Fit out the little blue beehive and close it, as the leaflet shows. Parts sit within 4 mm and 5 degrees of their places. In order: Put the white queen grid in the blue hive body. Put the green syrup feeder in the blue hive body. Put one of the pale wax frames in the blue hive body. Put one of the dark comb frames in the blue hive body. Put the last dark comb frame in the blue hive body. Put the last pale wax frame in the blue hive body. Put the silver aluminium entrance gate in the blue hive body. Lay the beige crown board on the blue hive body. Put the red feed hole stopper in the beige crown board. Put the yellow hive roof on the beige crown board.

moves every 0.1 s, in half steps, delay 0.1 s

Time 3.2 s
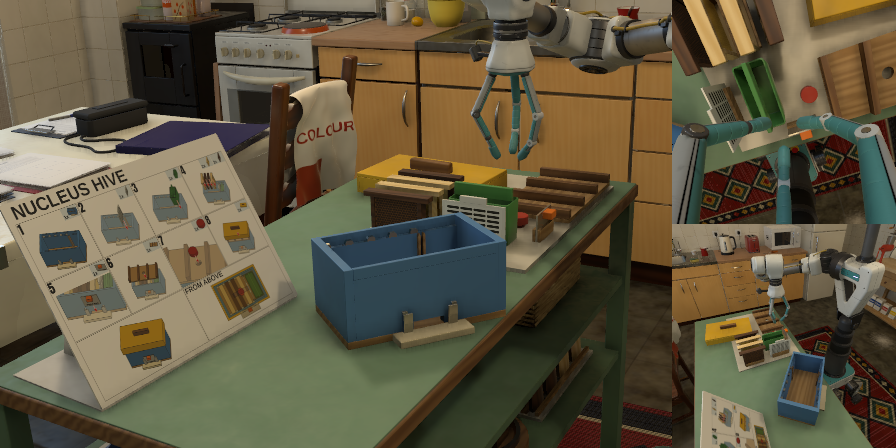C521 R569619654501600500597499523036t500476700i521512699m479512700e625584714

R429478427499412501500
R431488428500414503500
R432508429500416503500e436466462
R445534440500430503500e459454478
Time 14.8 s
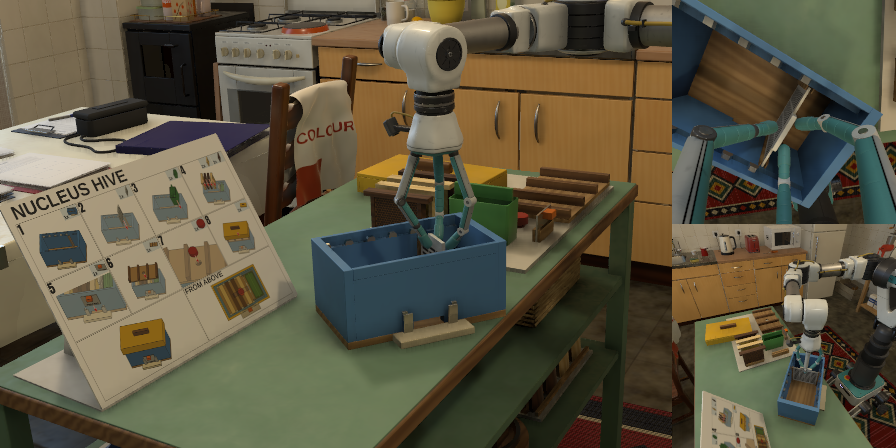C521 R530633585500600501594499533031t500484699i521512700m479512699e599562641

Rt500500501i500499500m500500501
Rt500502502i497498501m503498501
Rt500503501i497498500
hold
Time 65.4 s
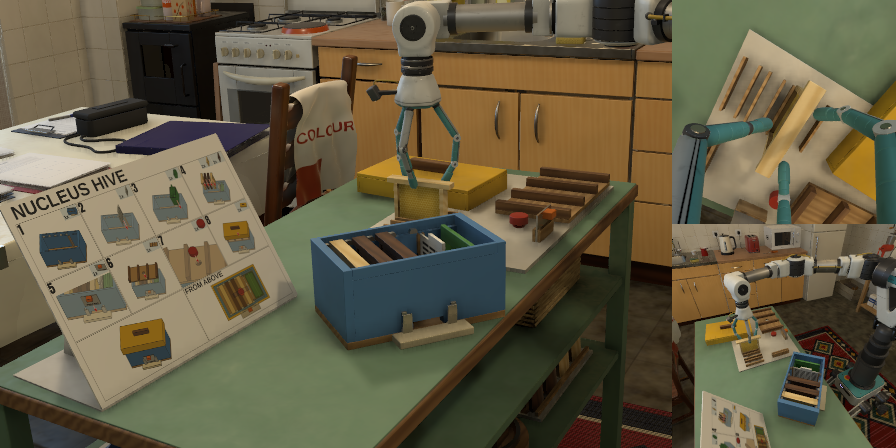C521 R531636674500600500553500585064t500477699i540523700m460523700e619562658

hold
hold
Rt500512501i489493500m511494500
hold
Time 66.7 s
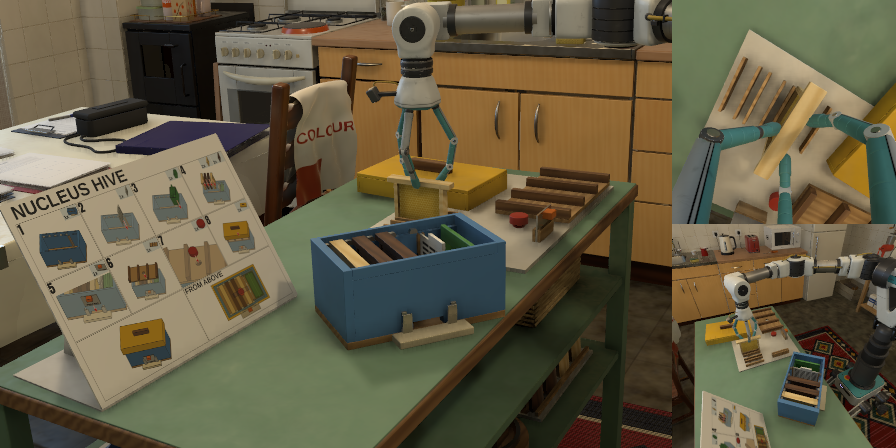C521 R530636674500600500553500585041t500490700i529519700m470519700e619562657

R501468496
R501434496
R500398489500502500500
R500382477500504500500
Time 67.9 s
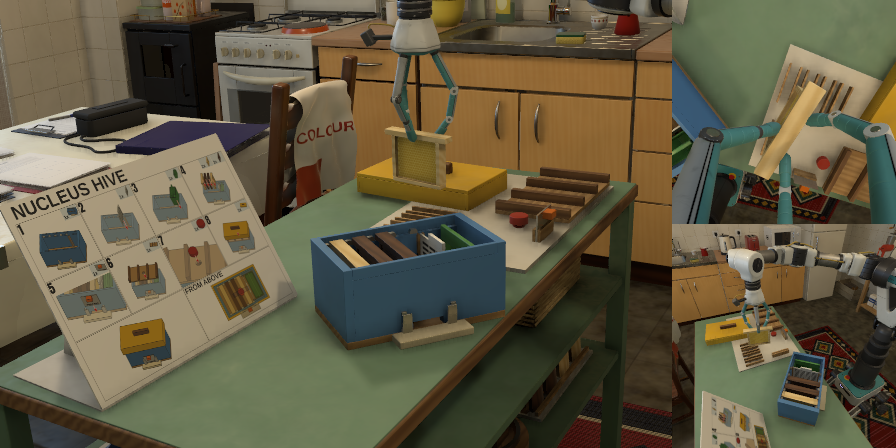C521 R528607648499600501568500573041t500489700i529519700m471519700e617547655

R490486363499528499500
R490486363500528500500
R490486363500528500500
R490486363499528501500
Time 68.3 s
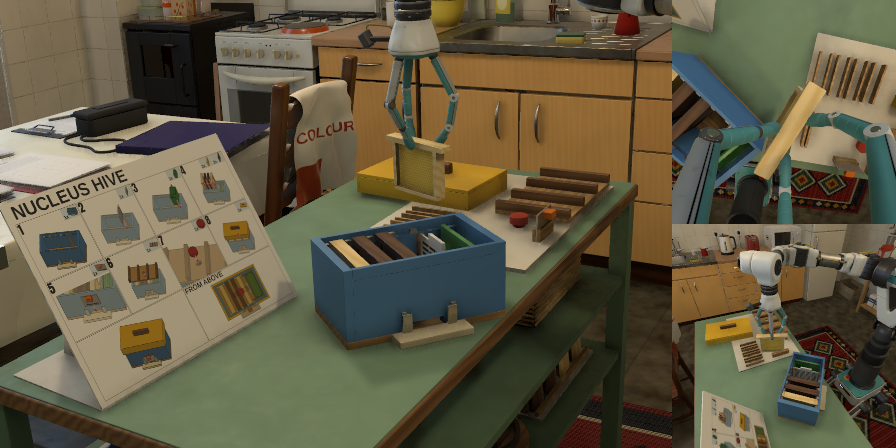C521 R526604625500600501579500561041t500489700i529518700m471519700e610546650

R488486364499528501500
R488486364499528501500e449482447
R488486364500528500500
R490490368499528499500
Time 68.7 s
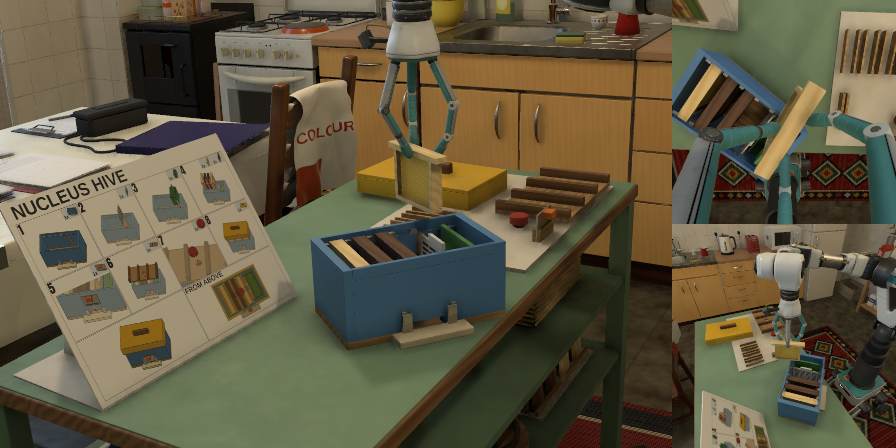C521 R524602603499600500588500548041t500489700i529518700m471519700e602544642

R492504394500522500500
R496520424500516500500
R498522458
hold
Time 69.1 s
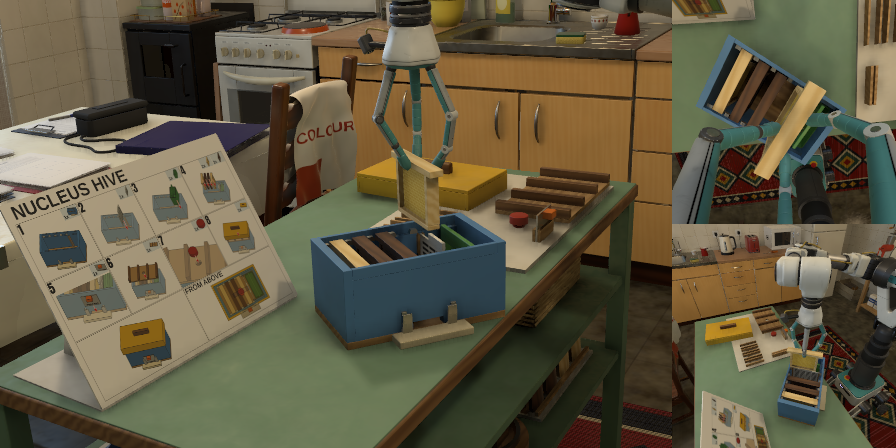C521 R522602584500600501594500535041t500489700i529518700m471519700e595542633

hold
hold
hold
hold
hold
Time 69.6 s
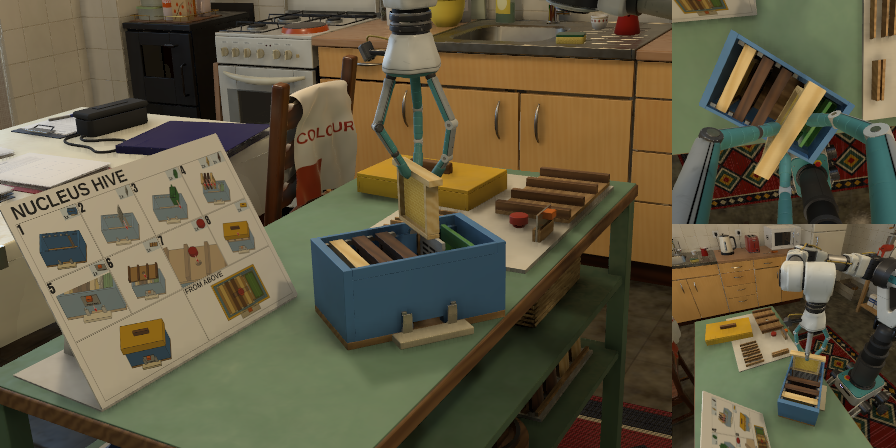C521 R522603582500600500594500534041t500489700i529518700m471519700e594543633

R501502499
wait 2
R501520499499502501500
R503538500497502503500
R504566501
R503584500
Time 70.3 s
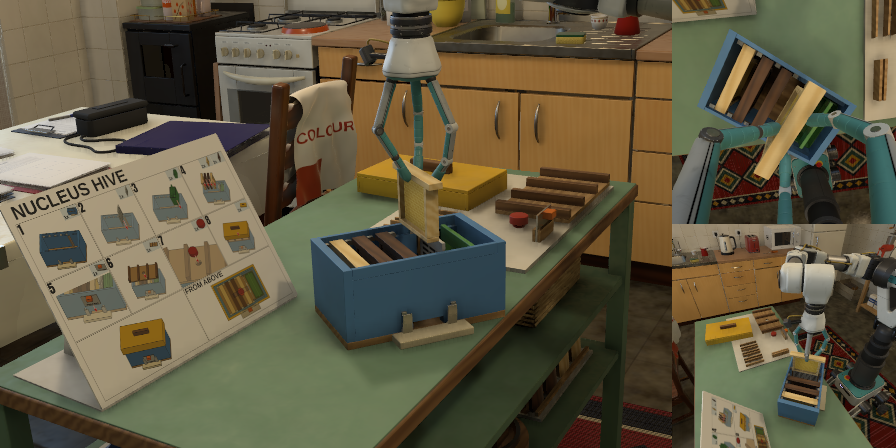C521 R522606583499600500594501533041t500489700i529518700m471519700e595544634

R503594497
R501596496
R500580497
R500560497
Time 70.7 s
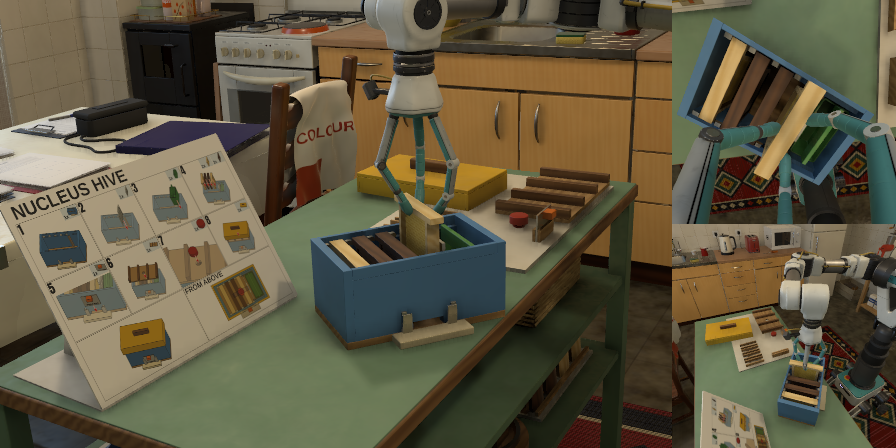C521 R522620583499600499594501533040t500489700i529518700m471519700e595552636

R500542497
R503530497
R503526497
R501524499
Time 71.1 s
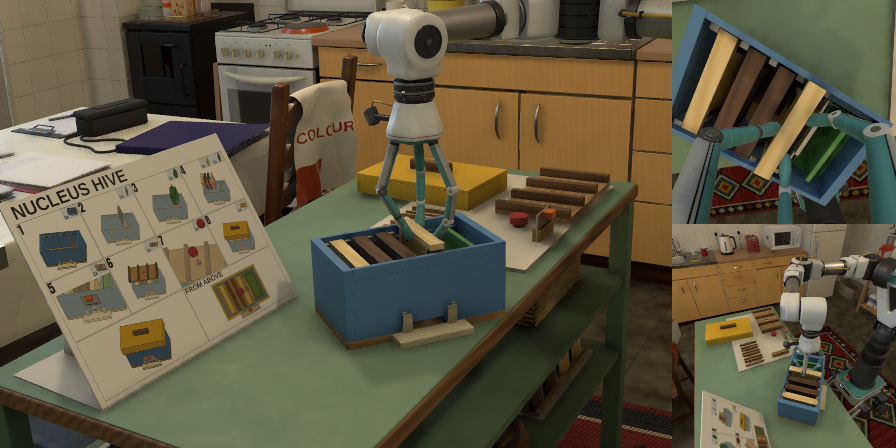C521 R522629583499600499594501533040t500489700i529518700m471519700e595556636

R500522497
R500518497
hold
hold
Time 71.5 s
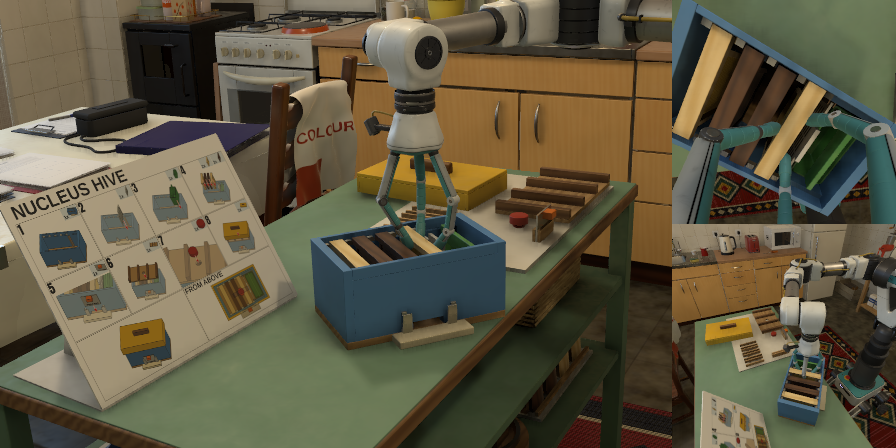C521 R522632583499600499594501533040t500489700i529518700m471519700e595558636

hold
hold
Rt500492500i513507500m487507500
Rt500488500i517510500m483510500
Rt500488500i518511500m482510500
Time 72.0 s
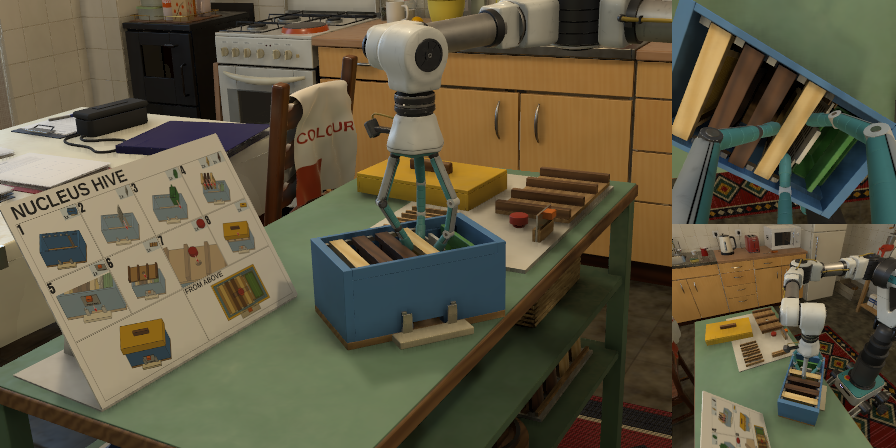C521 R522633583499600499594502533043t500488700i530519700m469519700e595559636

R500502497t500487501i504503500m495503500
Rt500488503i494498500m506498500
Rt500488505i487496500m514495500
Rt500493505i482494500m519493499
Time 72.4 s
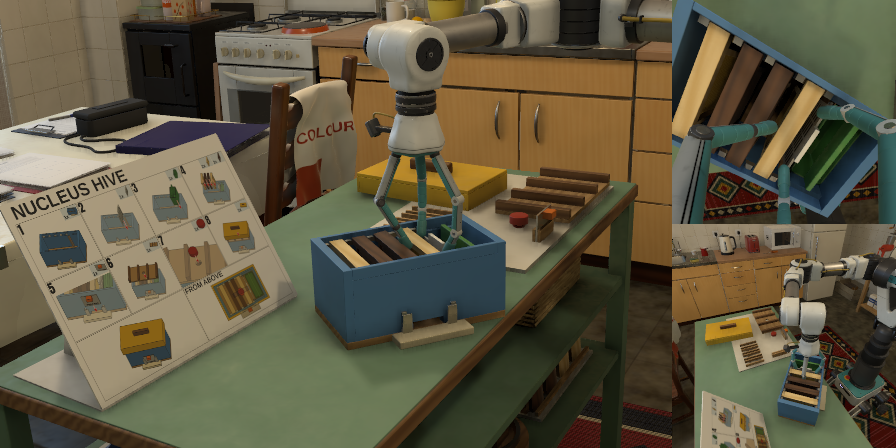C521 R522633583499600499594501533065t500484698i543525700m457525700e595558636

Rt500496504i494498500m507497500
Rt500496503i504501500m496501500
Rt500496502i508502500m492503501
Rt500496500m494502500
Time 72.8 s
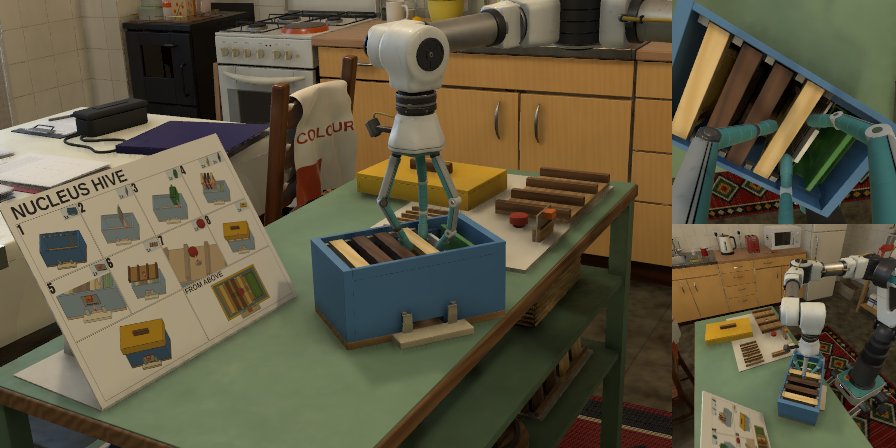C521 R522633583499600499594502533048t500485702i531521700m469521700e595558636

Rt500495498
Rt500495497
Rt500494497
Rt500494499
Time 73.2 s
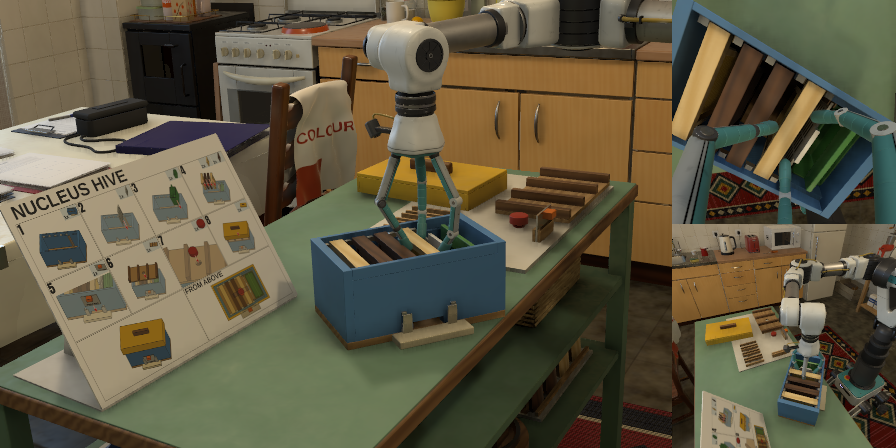C521 R522633583499600499594501533054t500485699i536522700m463523700e595559636

Rt500494503
Rt500499504
Rt500505503
Rt500505503
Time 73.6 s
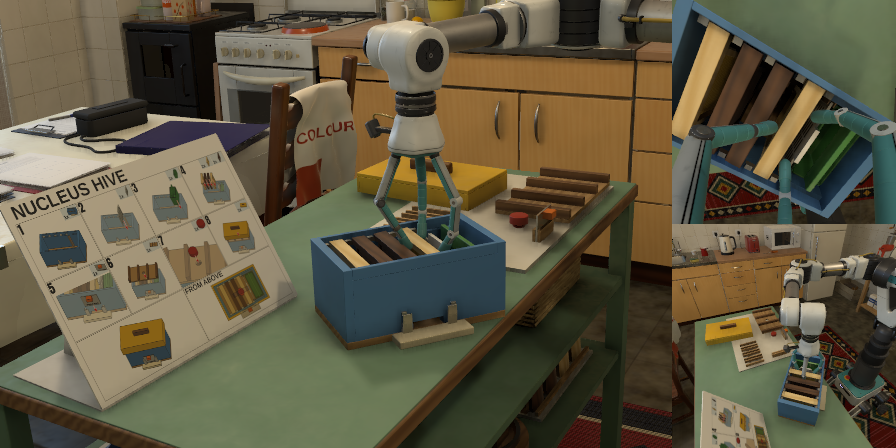C521 R522633583499600499594501533055t500485699i536522700m463523700e595559636

Rt500501503
Rt500497501
Rt500493498
R504502499t500493497
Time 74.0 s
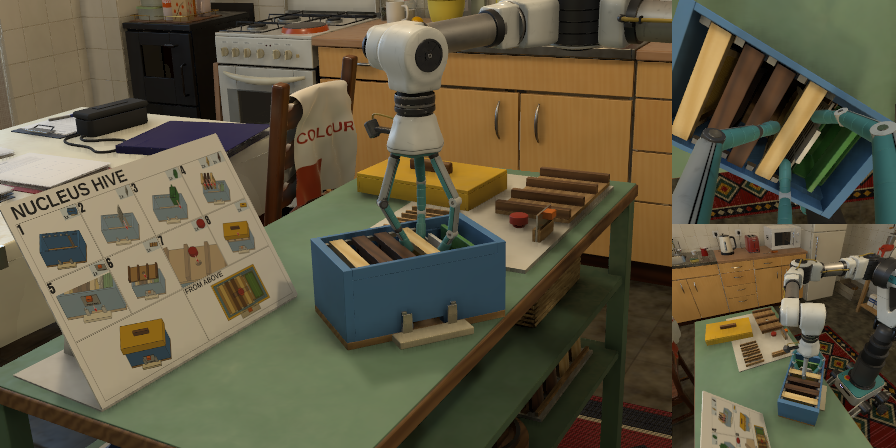C521 R522633583499600499594502533053t500487702i536522700m463523700e595559636

R504480499t500493497
R504448501501496501500t500492498
R518426516503482503500t500494501
R540426536506462506500t500501502i501500500
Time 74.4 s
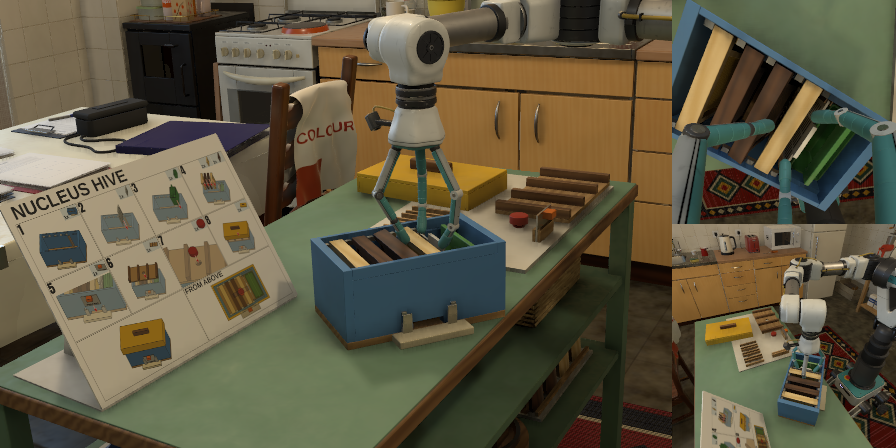C521 R522628583498600499594502534059t500479698i536522700m463523700e595557637

R564452558508442509500t500507502i502500500m499500500
R579484574513428510500t500507501
R589514581515420510500t500505500m499500500e599492585
R593528582517418509500i501500500m499500500e605502583
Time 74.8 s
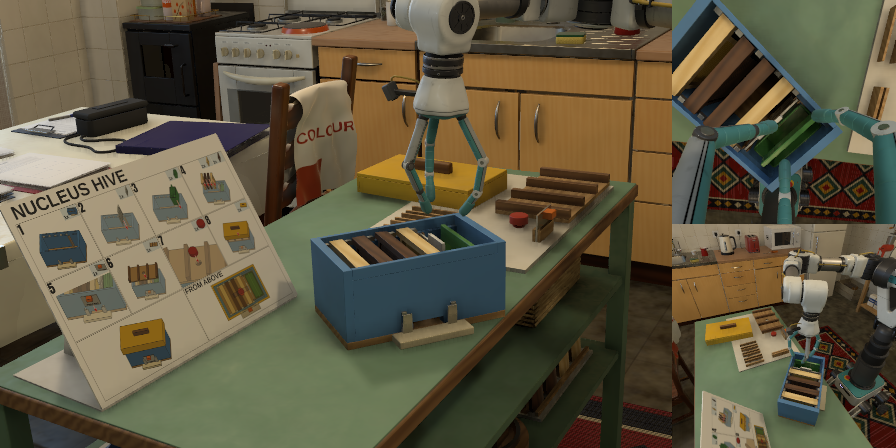C521 R532621593493600503578504563056t500485700i538522700m463523700e604552646

R595530584518416507500e610506577
R596530582520416506500e615512570
R593532582523418506500e625506566
R593532582524418505500e629508559
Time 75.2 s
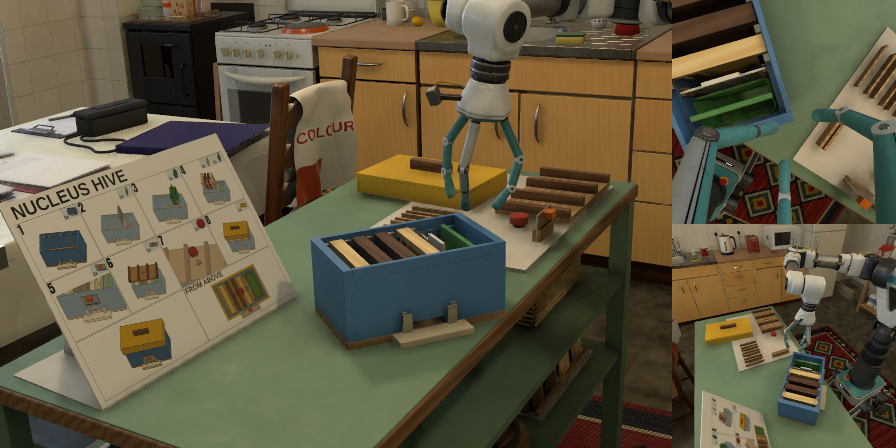C521 R547626608485598508540499592055t500487700i538522700m462523700e622553659

R593532582525418503500
R593532582528418501500
R592530584530418502500
R593530582531420501500
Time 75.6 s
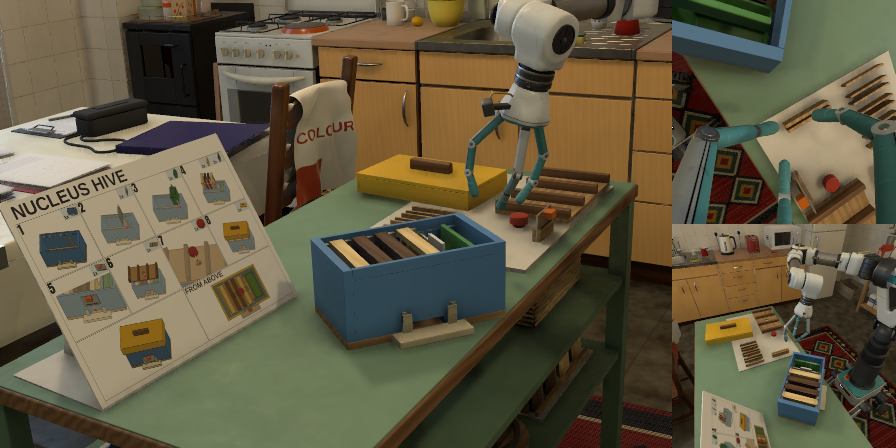C521 R562631622477596513494485599055t500487700i538522700m462523700e644554668

R595532584533420499500
R593532582534420498500
R590532582535422496500
R588530579535426496500
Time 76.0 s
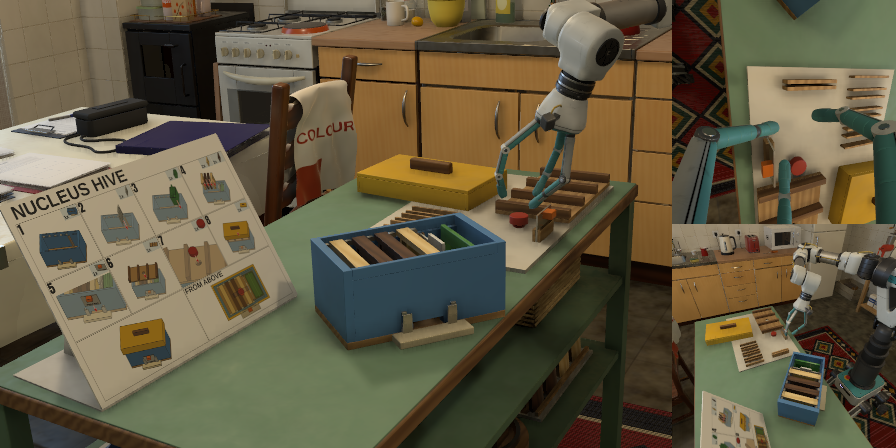C521 R577636637469593518452468582055t500487700i538522700m462523700e670557672

R577526568533436496500
R563520554527450496500
R540514533518466496500
R521508516
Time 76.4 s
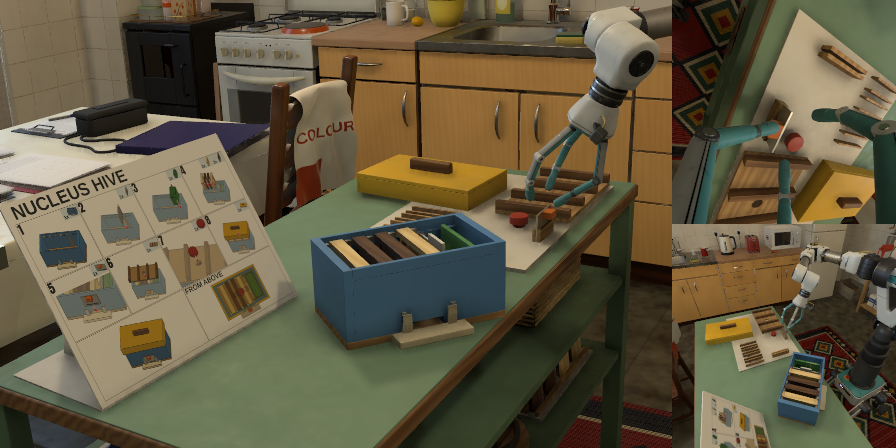C521 R589640649463590523427457554055t500487700i538522700m462523700e693561669

hold
hold
hold
Rt500496500i499499500m500499500
R500506497t500490500i495497500m505496500
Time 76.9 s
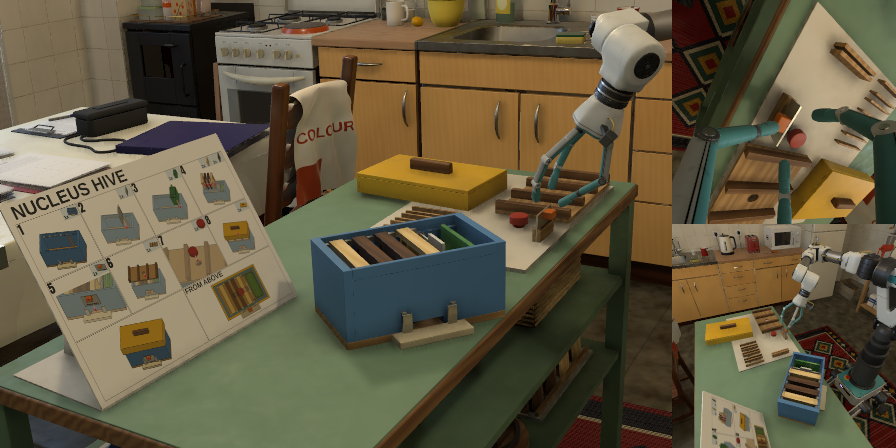C521 R590640650463590523424456548055t500487700i538522700m462523700e698561667

R501512496i490494500m510494500
R503516497i489494500m511494500
R504520496i489494500m511494500
R503528497t500503499i496497499m505497499
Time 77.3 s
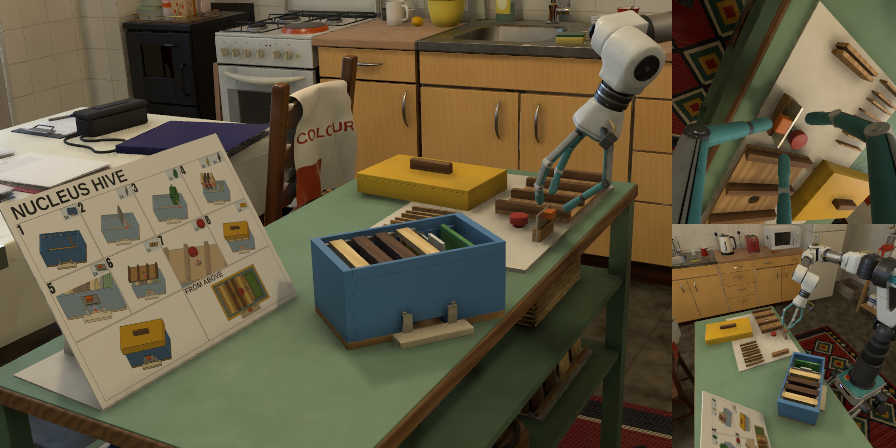C521 R591642650463590523424457549048t500477700i529517700m471517700e698562668

R501536496t500515495i483490494m518490494
R500536497t500499500i497498500m503498500
R499528499
R499516499501498501500
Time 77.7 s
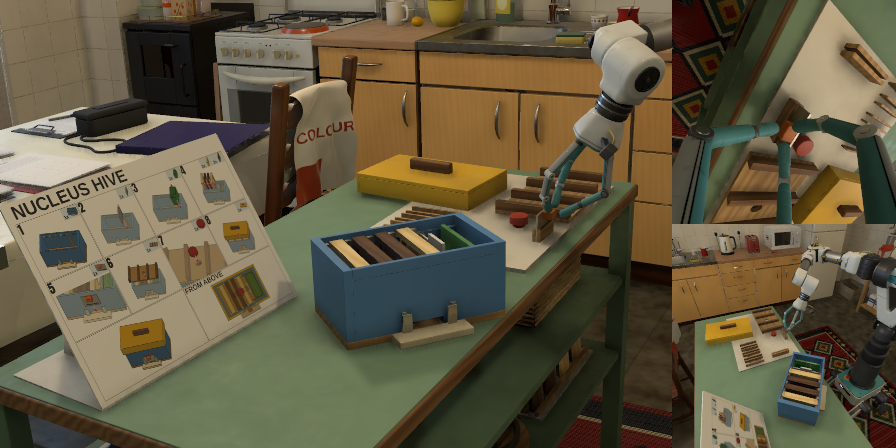C521 R591646650463590523424457549020t500485697i515509697m485509697e697563668

hold
hold
hold
Rt500512500i491495500m509495500
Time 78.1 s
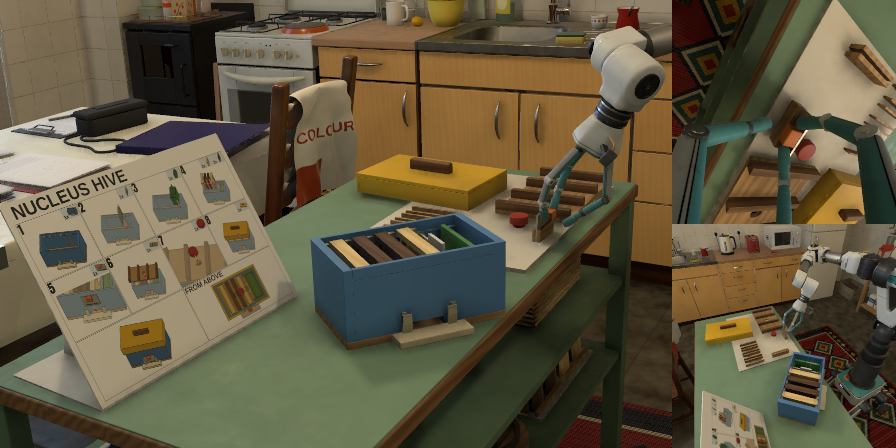C521 R590648650463590523424456548034t500477699i521512699m480512700e697563668

Rt500512501
Rt500512500
Rt500507500i490495499m511495498
Ri485493497m515493496
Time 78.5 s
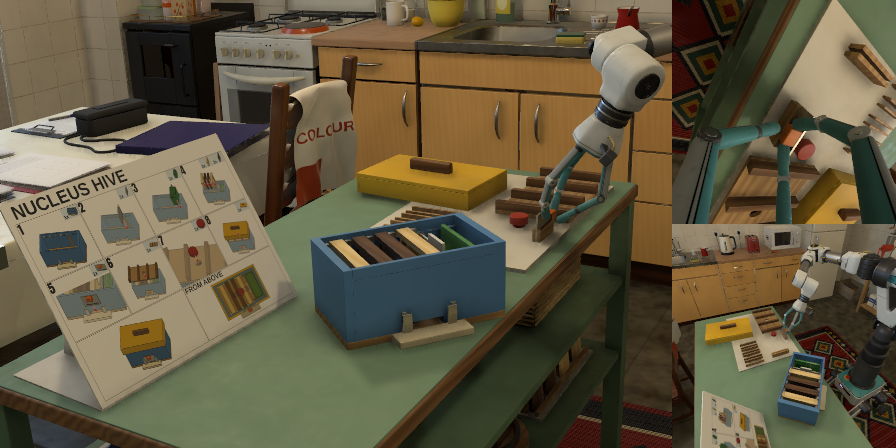C521 R590648650462590523424456548020t500489700i517509701m483509701e697563668

Ri482492496m519491495
Ri478492493m522491493
Ri477493492m523492492
Rt500501499i477495492m524494492
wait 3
R501470496
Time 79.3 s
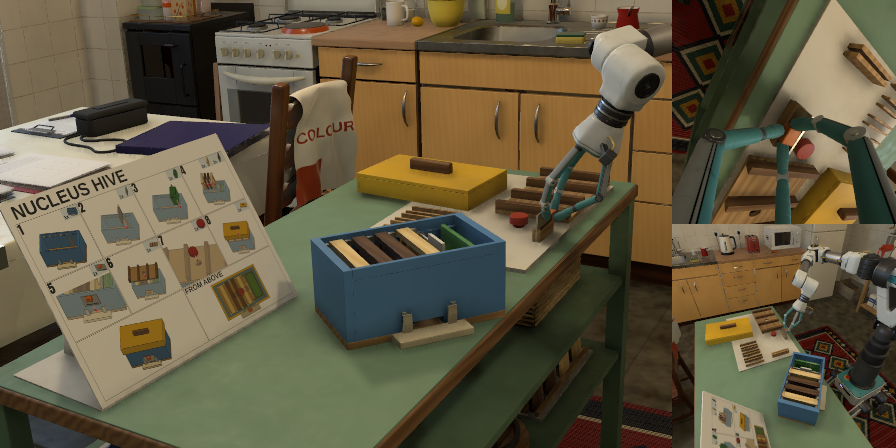C521 R590648651462590523424456548014t500494699i515507701m484507701e697563668

R499438490
R491420459499506499500e481476507
R483430422499514499500
R474452386497520497500
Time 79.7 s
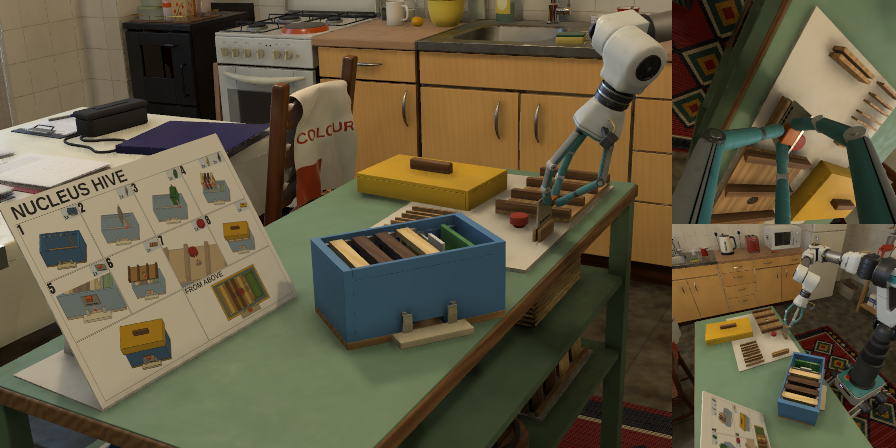C521 R590639648463590523425456549014t500493699i515506701m484507701e697562668

R470470368499524496500
R469478358499524499500e316468511
R467480357499524499500e298468492
R467482357499524499500e290470472
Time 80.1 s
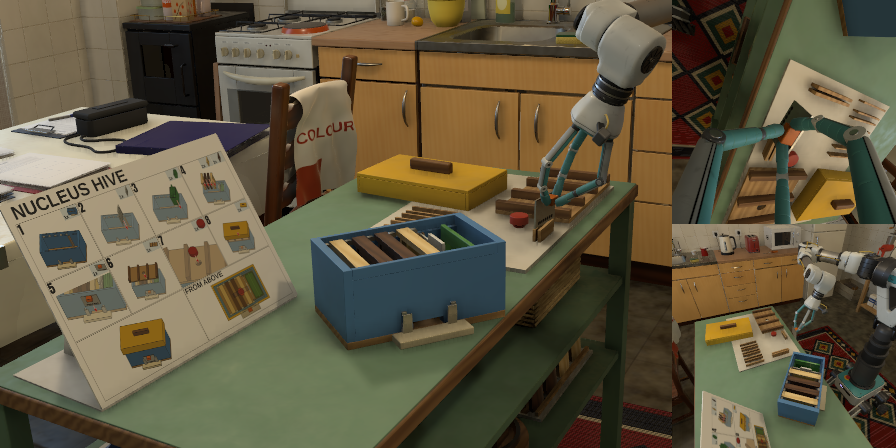C521 R585633627468591527431458559014t500493699i515506701m484507701e672556671

R469482355499526499500e287476452
R469484355499526499500e292482431
R467484354499526499500
R469484352499524499500e315486392
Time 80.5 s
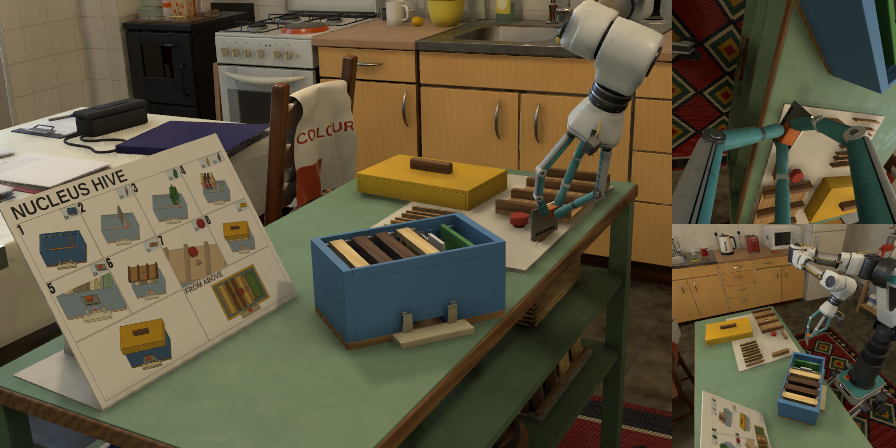C521 R580630604473591531440459569014t500493699i515506701m484507701e635552665

R467484354500524500500e333464378
R466484355500524500500e354436363
R460484358501526501500e373432353
R450490362500526500500e394452358
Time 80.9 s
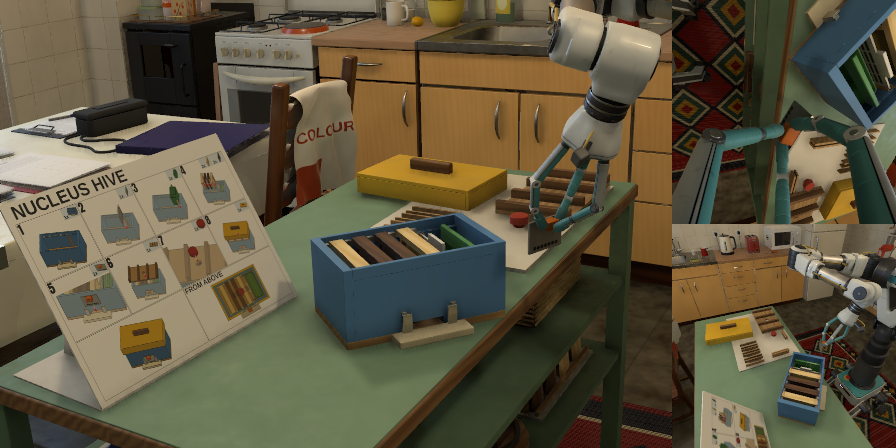C521 R574627580478591534450459576014t500493699i515506701m484506701e604547644

R437496369499524501500e414466361
R419504384500522503500e432470371
R401510401500520503500e446484386
R385520424500516503500
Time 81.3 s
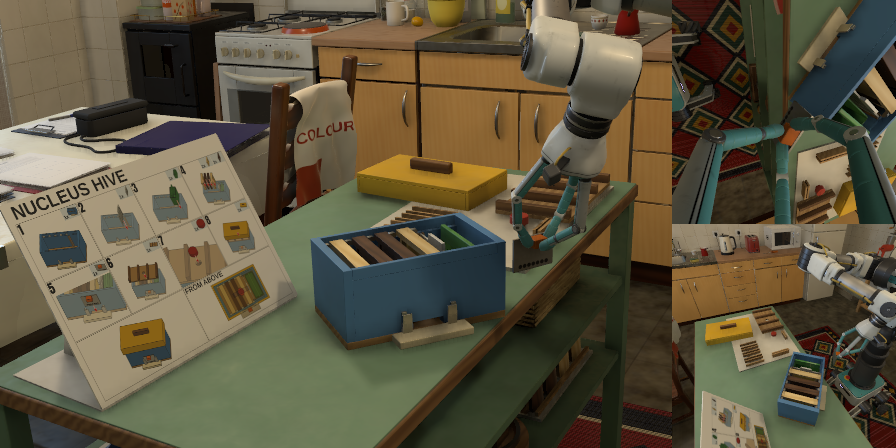C521 R563627560483591538462458582014t500493699i515506701m484506701e587539620

R375528448501514501500
R368536475
R369538493500506503500
R382536508
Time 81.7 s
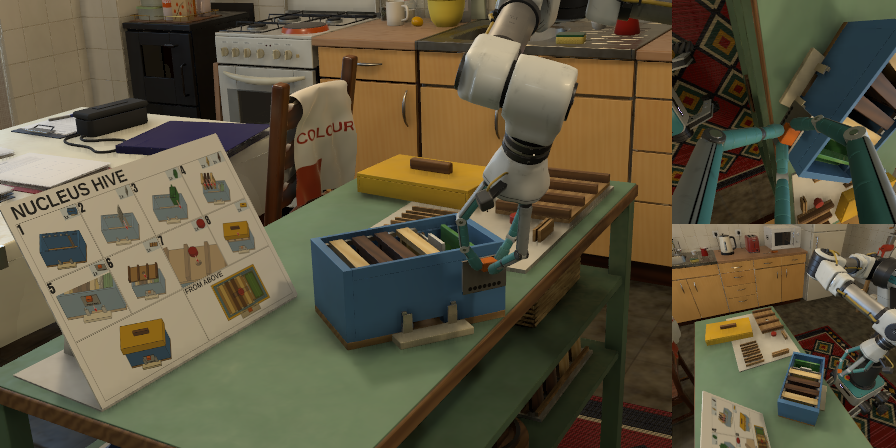C521 R543631552486591540468457585014t500493699i515506701m484506701e580542605

R406532515
R442520512
hold
hold
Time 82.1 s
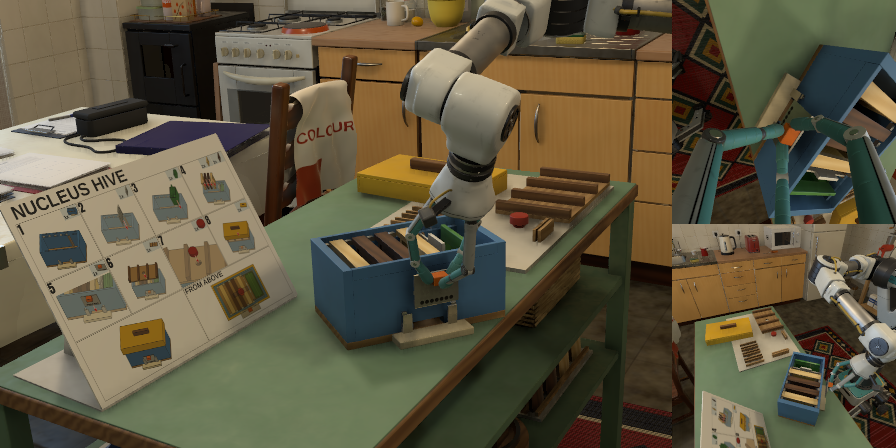C521 R528636554486591540470458585014t500493699i515506701m484506701e578547601

hold
R501502499
hold
R500504506
R497506517501498501500
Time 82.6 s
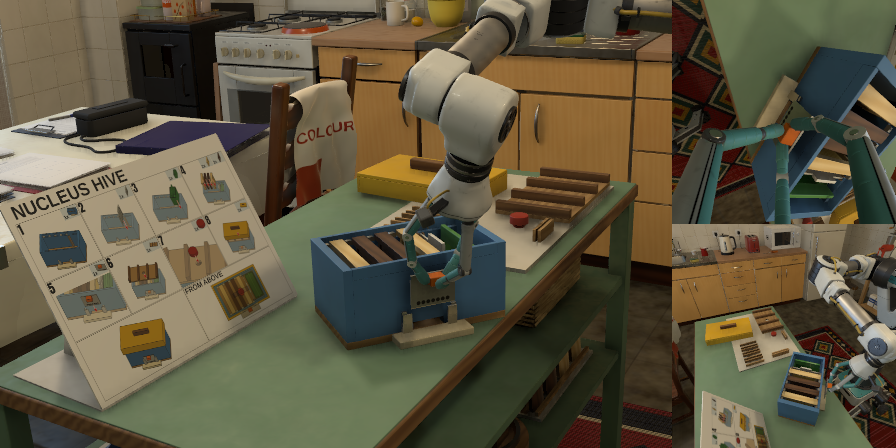C521 R527636554485591540469458585014t500493699i515506701m484506701e578547601

R495510524
R495512521
R497516514
R498518507
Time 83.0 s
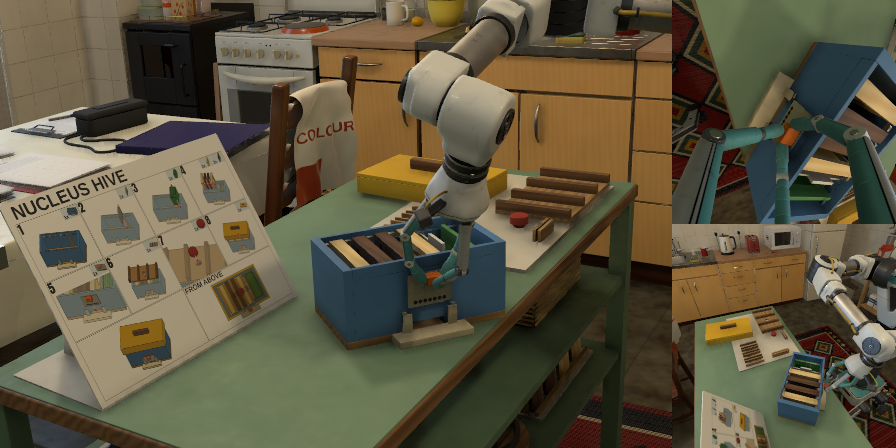C521 R526637557484590540469457585014t500493699i515506701m484506701e578547603

R500520503500500500500
R500522500499500499500
R501524499
R501526499497500500500
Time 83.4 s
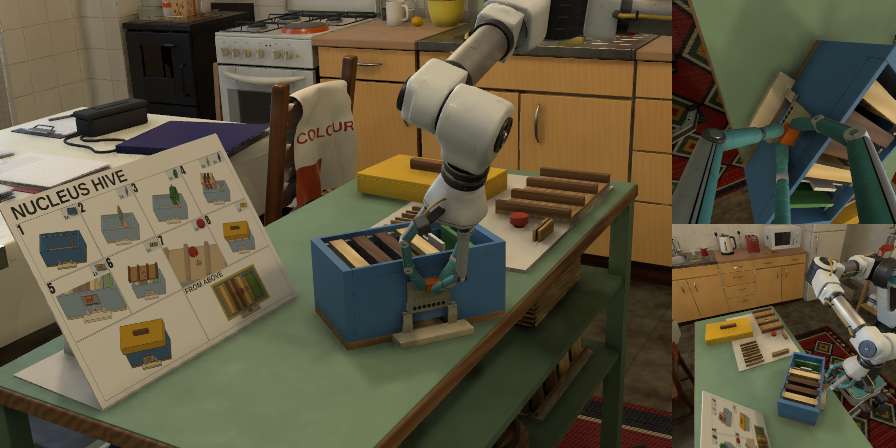C521 R526640558484591540469457585014t500493699i515506701m484506701e578549604

R501526499497500500500
R501526499497500500500
R499524499
R499522499499500499500
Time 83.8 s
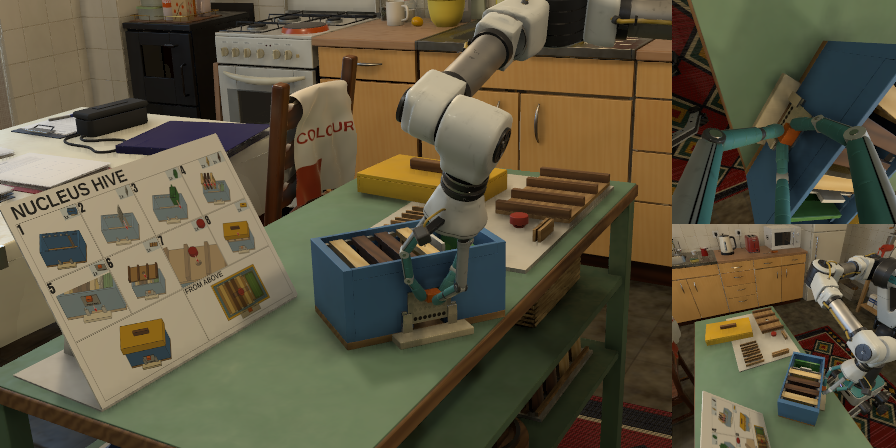C521 R526645558485591538469459586014t500493699i515506701m484506701e578551605

R500516497
hold
hold
hold
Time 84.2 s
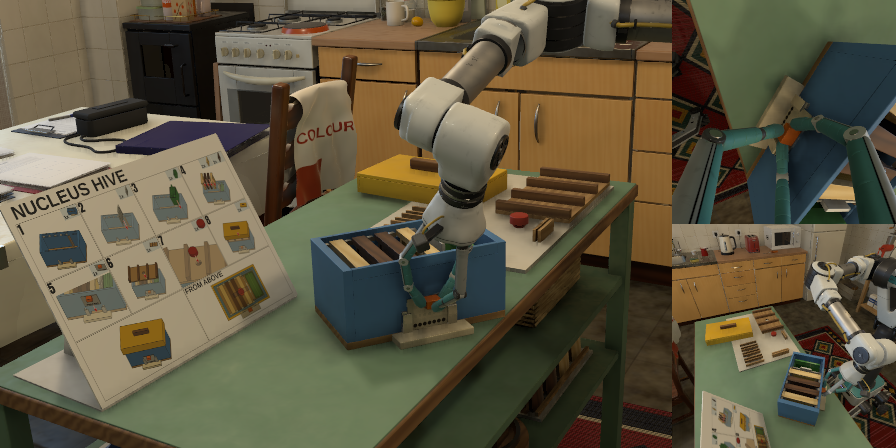C521 R526647558485591538468460586014t500493699i515506701m484507701e578553605

Rt500488500i511506500m489506500
Rt500490499i513507500m487507500
Rt500491500i513508500m487507500
Rt500501500i504503499m496503499
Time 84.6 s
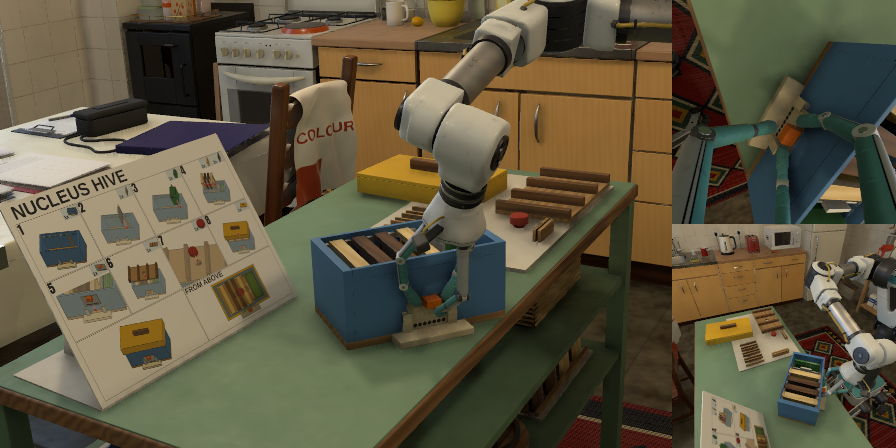C521 R526647558485592538468460586036t500483699i525512701m475511701e578553605

Rt500503501i495499500m503501500
Rt500504500i489496500m509500500
Ri493497500m513498500
Rt500501500i499499500m513497500
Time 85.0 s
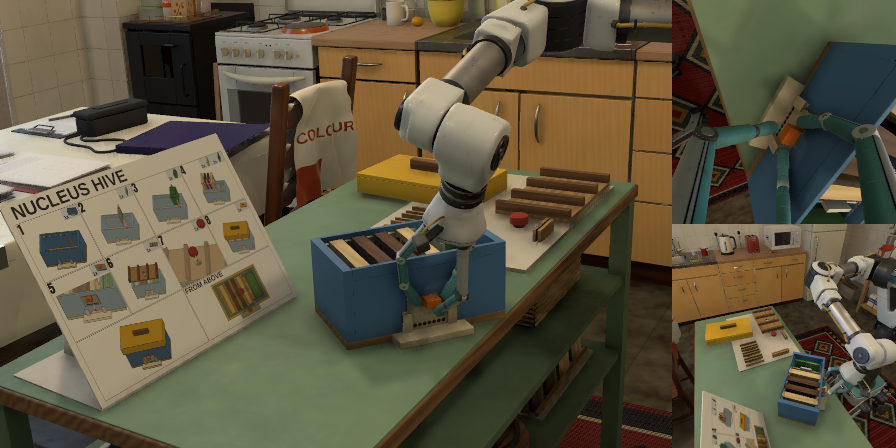C521 R526647558485592538468460586028t500486699i520511701m479512701e578553605

Rm505498500
Rm497499500
Rm491500499
Rm486501499
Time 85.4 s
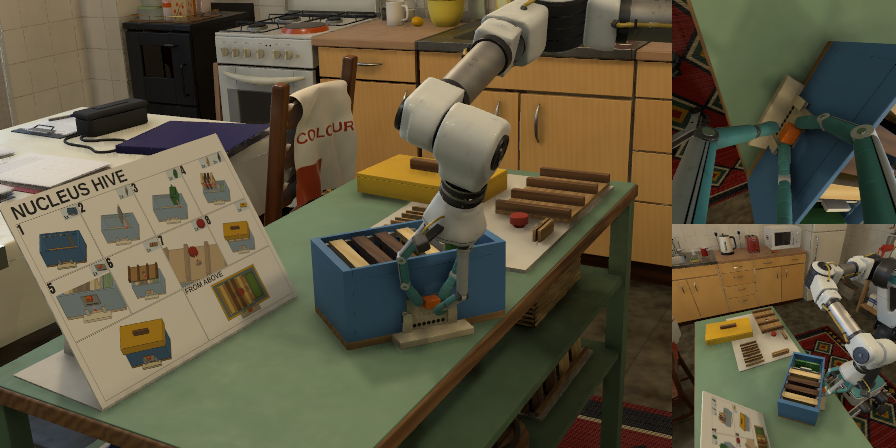C521 R526647558485591538468460586025t500487699i520510701m483510701e578553605

Rm495502499
Ri501501499m502502500
R506486489t500490500i500501499m507501500
R513458471t500484500i504504499m500503500
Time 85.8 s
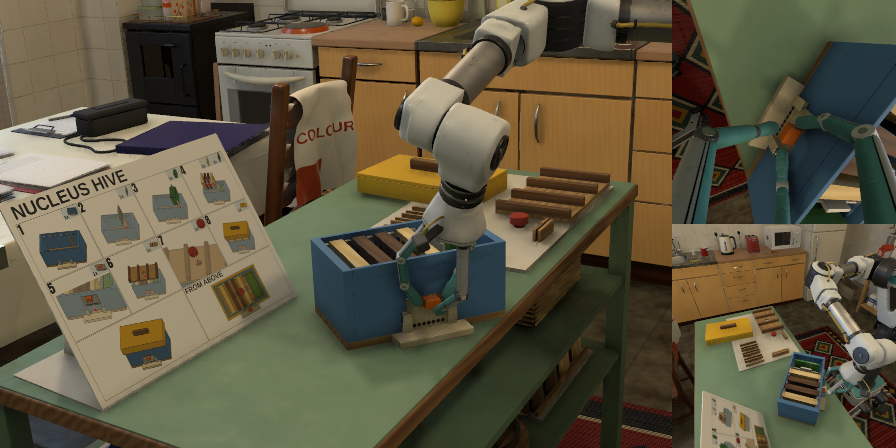C521 R526647558485592538468460586030t500486699i521511700m476512700e578553605

R529426464499504501500t500482500i509506499m492506499
R550404468496508501500t500483500i513508500m487508500
R568408501491514503500t500484500i515508500m485508500
R583434545489520503500t500484500i515509500m485508500
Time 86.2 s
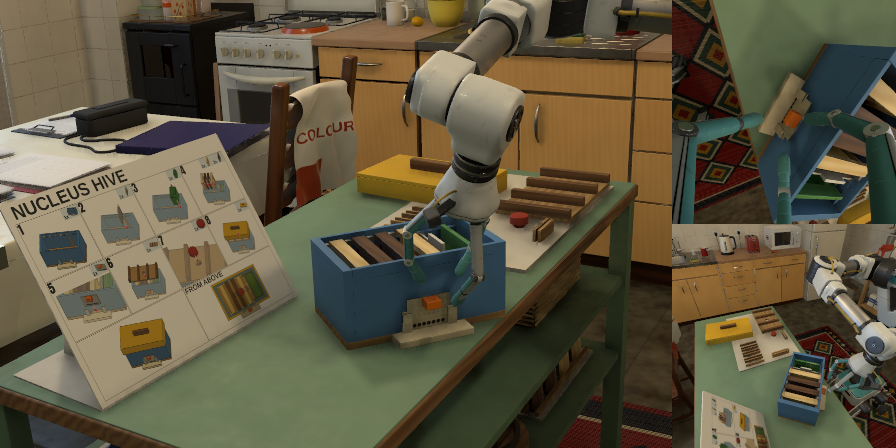C521 R531635553485592537471461587062t500462700i532519700m468519700e578548604

R587466585486524503500t500484500i515509500m485508500
R588492609486524503500t500484500i515509500m486509500
R584506619486524503500t500484500i514508500m486509500
R583512620486524503500t500484500i514508500m486509500
